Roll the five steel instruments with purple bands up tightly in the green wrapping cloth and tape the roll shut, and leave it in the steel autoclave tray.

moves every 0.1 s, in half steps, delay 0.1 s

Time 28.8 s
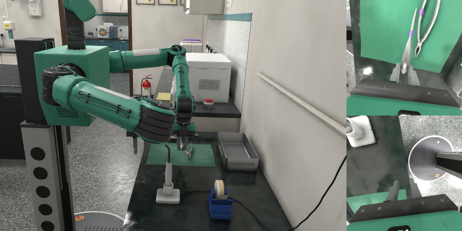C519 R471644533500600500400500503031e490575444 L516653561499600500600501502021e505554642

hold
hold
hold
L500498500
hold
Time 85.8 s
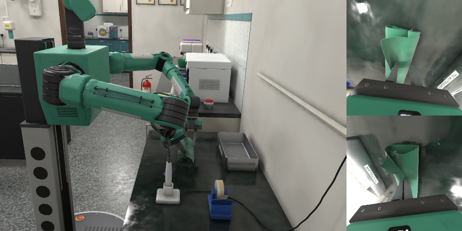C519 R520660576555579528418557502002e501578477 L528659593499596471600500497030e486566681

hold
hold
R500500500 L498498500
hold
hold
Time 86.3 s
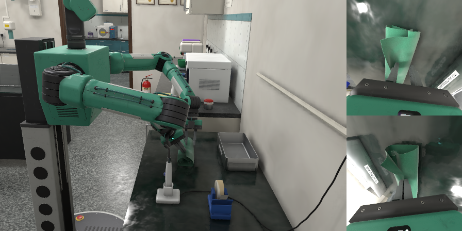C519 R520660576555579528418557502002e501578477 L528659593499596471600501497030e486566681

hold
hold
L498500498
hold
L498500500
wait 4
R498498498500500500510 L498502498
R500494498
R502490498502500502515
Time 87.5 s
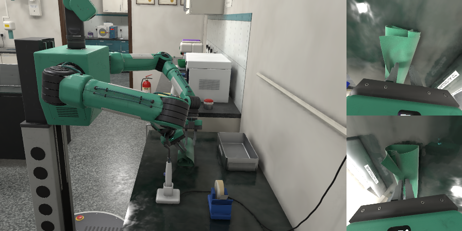C519 R520660576555579527418556502012e501578477 L528659593499596471600501497030e486566681

R498480500502500511500
R492470499500500524508
R490462498500500543500
R497456495502500555506
R522460480502500553500
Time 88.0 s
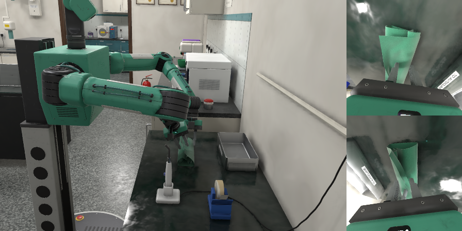C519 R519653576535589528407536503036e502571474 L528660593499596471600501497030e486566681

R547466466502500543504
R554476461504500535500
R545482468503500529500
R524490480501500516500
R507494493
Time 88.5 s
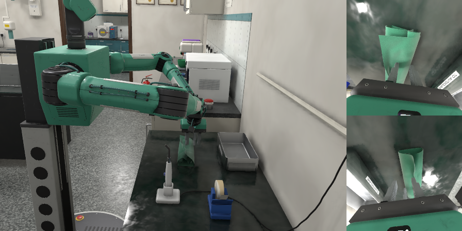C519 R531646568502595530400501503041e500566467 L528660593498596471600501497030e486566681

hold
hold
R509520516500500500511
R521540530500500500530e508526542
R519554530e509532549
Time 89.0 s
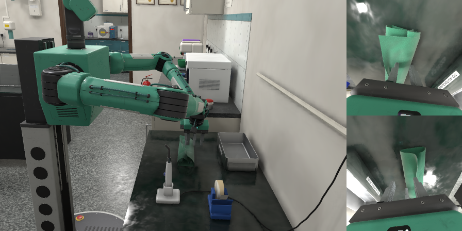C519 R533649570501595530400500503062e501568469 L528659593499596471600500497030e486566681

R510552522500500500519
R494536511
R484516501500500498511
R474510499
R470512498
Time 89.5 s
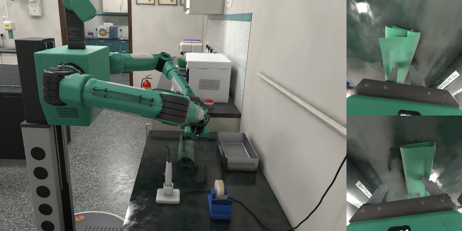C519 R533659574501596529400501502100e502574476 L528660593499596471600501497030e486567681

R468512498
R465510500
R465512500
R468518498
R476524498
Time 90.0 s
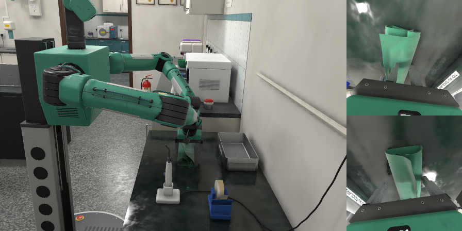C519 R524663574502596529400501502100e501575474 L528660593499596471600501497030e486567681

R486526499500500500495e499512506
R494516499
R500504500500500500495
R502500498
R502498498500500500495
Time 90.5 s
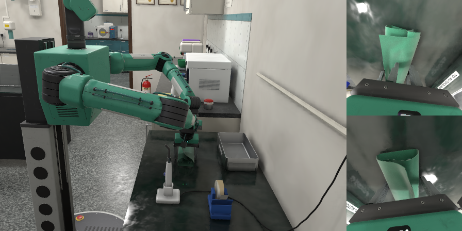C519 R522668575501596529400501502090e501578475 L528660593499596471600501497030e486566681

hold
R498498500500500500495
hold
R498498500500500500495
hold
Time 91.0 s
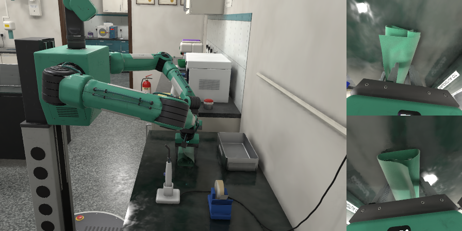C519 R522668574501596529400501502075e501578475 L528660593499596471600501497030e486566681

R498498498500500500495
hold
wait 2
R500500500500500498515
hold
hold
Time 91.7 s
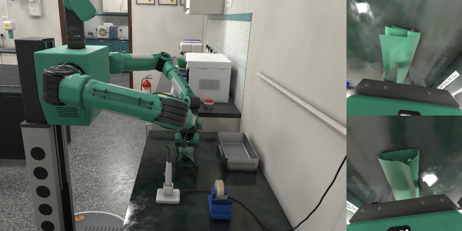C519 R523668574501596529400501502079e501578475 L528660593499596471600501497030e486566681

hold
R496498497500500500504
R496492497
R498486498
R498478500
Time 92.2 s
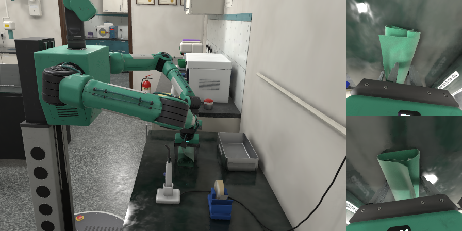C519 R522667574502596529400501502090e501577475 L528660593499596471600501497030e486566681

R498470498
R498462498
R498454498
R498438491e501462486
R500418480e498448475
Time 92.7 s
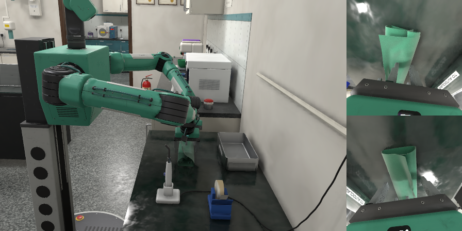C519 R522659574502596529400501503090e501573473 L528660593499596471600501497030e486566681

R503416450500508502500
R508430412501518506500
R513450384502528513500
R513468372501536514495e456482398 Le503502496
R515478373501542516500e451484403
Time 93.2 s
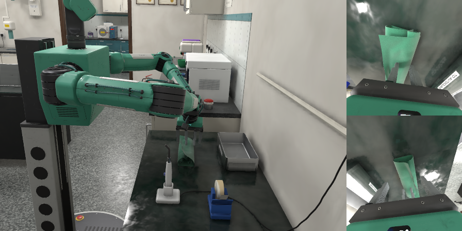C519 R525640557501596529401497515090e496562455 L528660593499596471600501497030e486566681

R515480375503548517495e444490406
R515482373505552517500
R515480373507554518495
R517480375509554518500e428502417
R517482377511556518495e426500425
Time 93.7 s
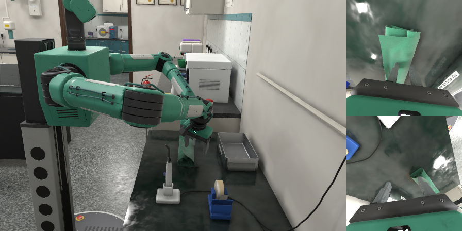C519 R530635522500594533419481556076e480559428 L528659593499596471600501497030e486567681

R519480377513556517500e423502431
R519480375514554515495e424504439
R521480376514552513500e428508448
R523478376515552509495e427508454
R521480378515548507500e432504461
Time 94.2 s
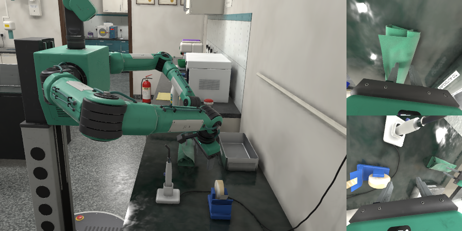C519 R536630488506590543461462584066e459560410 L528659593499596471600501497030e486566681

R521480378515544507495e439506468
R523478378511536504500e451504477
R520480382508526501495e462506483
R515482395506516501500e477502492
R511486417502506500495
